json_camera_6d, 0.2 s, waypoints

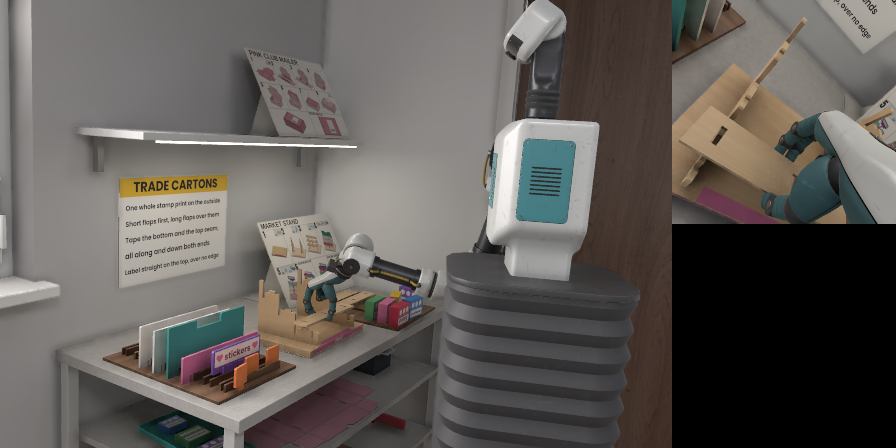R -44 248 1693, -4 98 18, -85 -13 51, 41, tips 16 16 124, 24 71 126, 6 72 125, -10 43 56, -22 42 51. Base. Camera 575, 6 -99 -15
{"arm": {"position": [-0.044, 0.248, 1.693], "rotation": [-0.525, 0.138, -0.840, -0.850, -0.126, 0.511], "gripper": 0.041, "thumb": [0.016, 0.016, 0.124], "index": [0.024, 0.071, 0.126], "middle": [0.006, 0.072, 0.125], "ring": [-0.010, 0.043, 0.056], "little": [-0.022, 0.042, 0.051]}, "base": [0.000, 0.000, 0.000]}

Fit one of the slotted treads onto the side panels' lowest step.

{"arm": {"position": [-0.045, 0.255, 1.696], "rotation": [-0.516, 0.149, -0.844, -0.856, -0.132, 0.500], "gripper": 0.026, "thumb": [0.018, 0.038, 0.119], "index": [0.022, 0.058, 0.122], "middle": [0.006, 0.063, 0.122], "ring": [-0.011, 0.042, 0.056], "little": [-0.022, 0.042, 0.051]}, "base": [0.000, 0.000, 0.000]}
